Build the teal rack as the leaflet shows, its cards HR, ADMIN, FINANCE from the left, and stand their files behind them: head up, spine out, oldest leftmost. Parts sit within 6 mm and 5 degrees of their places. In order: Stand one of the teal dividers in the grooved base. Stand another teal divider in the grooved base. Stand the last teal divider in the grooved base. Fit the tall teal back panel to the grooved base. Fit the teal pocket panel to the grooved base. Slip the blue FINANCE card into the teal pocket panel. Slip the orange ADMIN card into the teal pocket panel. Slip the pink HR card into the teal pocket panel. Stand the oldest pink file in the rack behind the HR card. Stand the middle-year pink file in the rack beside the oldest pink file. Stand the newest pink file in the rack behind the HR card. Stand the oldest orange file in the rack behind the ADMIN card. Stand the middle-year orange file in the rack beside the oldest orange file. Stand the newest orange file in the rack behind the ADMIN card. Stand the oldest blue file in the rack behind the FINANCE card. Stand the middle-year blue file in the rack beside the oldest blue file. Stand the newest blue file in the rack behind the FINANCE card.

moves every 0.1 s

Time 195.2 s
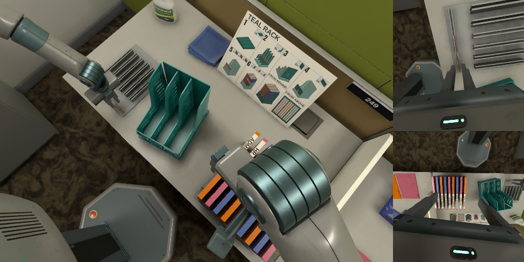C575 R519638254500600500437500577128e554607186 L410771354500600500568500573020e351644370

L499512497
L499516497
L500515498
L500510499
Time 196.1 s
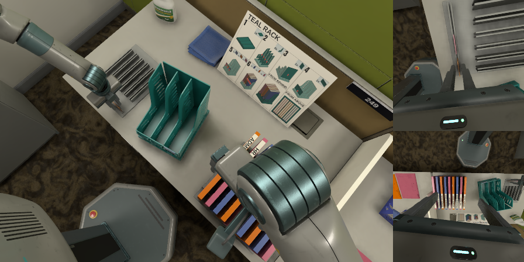C575 R519638254500600500437500577128e554607186 L410777354500600500568500573011e353648370

hold
hold
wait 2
L500491499
L500482498
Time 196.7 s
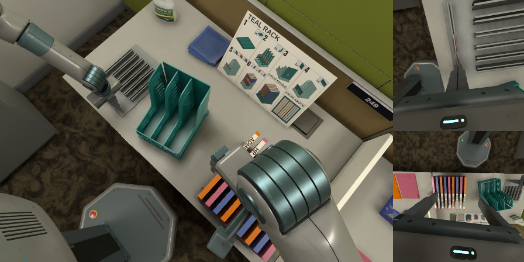C575 R519638254500600500437500577128e554607186 L410776354500600501568499573001e353648370

L501468497e492482503
L503458494e490476504
L511453486500498500500
L521453477500496500500
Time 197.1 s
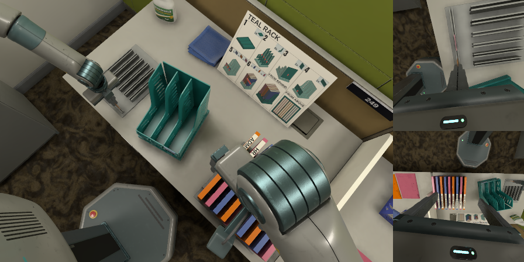C575 R519638254500600500437500577128e554607186 L411764352501600501568499573001e350641371

L529454469500495500500
L534456464500494500500
L538463460500494500500e538498506
L541472457500494500500
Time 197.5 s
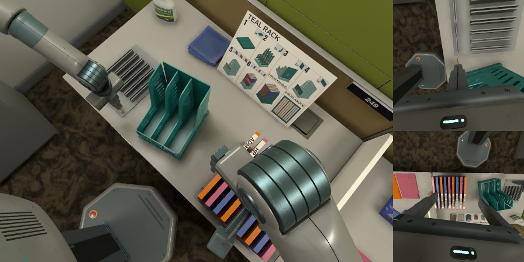C575 R519638254500600500437500577128e554607186 L422750341501600501563498578001e356639372

L544483454500494500500
L546491451500494500500
L547496450500494500500e570519494
L547497450500494500500e571519490
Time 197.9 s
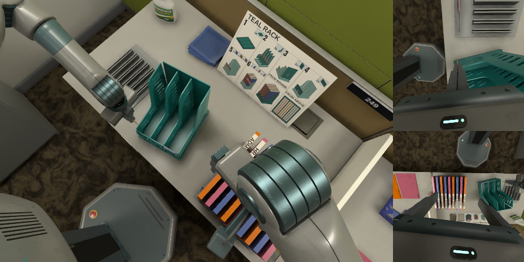C575 R519638254500600500437500577128e554607186 L435746328501600501558498581001e376644372

L547495451500494500500e569517487
L545494452500494500500e565516484
L538497460500495499500e555514483
L530502470500496499500
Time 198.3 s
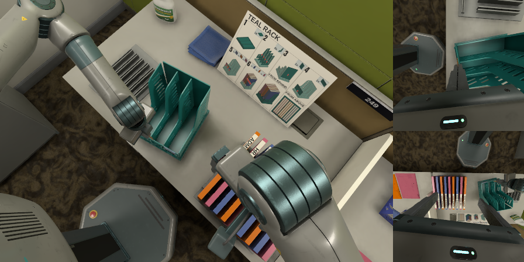C575 R519638253500600500437500577128e554607186 L453744311500600502552498586001e398649368

L519508484
L510510493
L504508499
hold
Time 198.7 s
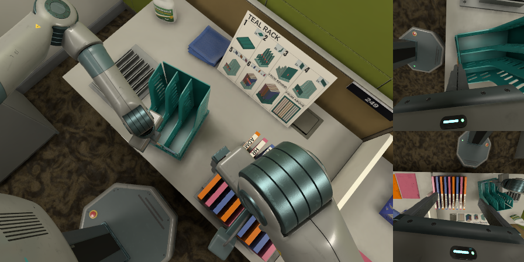C575 R519638253500600500437500577128e554607186 L458747307501600502550498587001e404652365

hold
L499500500
hold
hold
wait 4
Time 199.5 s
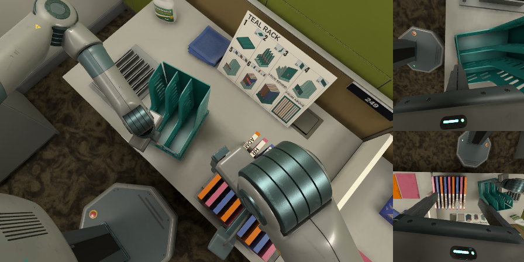C575 R519638253500600500437500577128e554607186 L458748307501600502550498587001e403652365

L498504501
L498508502501499500500
L498510503
L499510502
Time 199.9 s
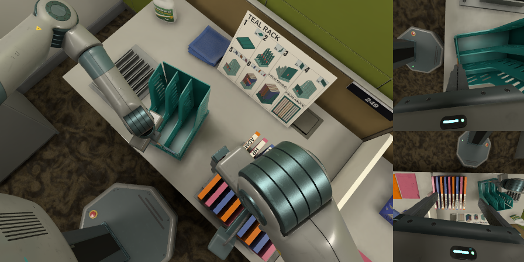C575 R519638253500600500437500577128e554607186 L458751308501600502549498587001e403654365

L499510501500500500500
L500512500
L500514500
L499516500
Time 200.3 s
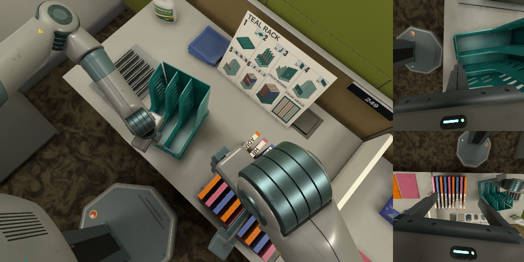C575 R519638253500600500437500577128e554607186 L458755308501600502549498587001e403656364

L499511500
hold
hold
hold
hold
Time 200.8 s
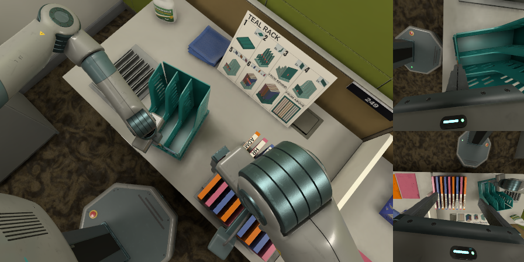C575 R519638253500600500437500577128e554607186 L458757308501600502549498587001e403658363

L499500500500500500519
hold
hold
L499499499
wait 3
